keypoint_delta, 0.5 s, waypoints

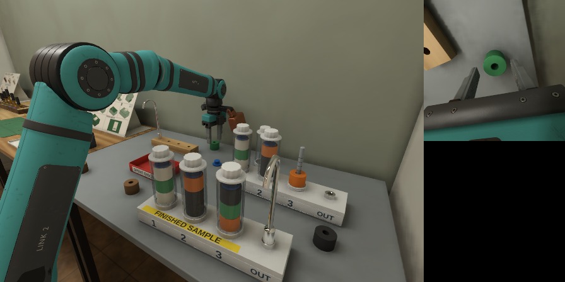R 9 346 891, 0 100 0, 68 0 74, 58. Camera 396, 0 37 93, 100 1 0

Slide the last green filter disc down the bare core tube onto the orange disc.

R500522501527499528473499469
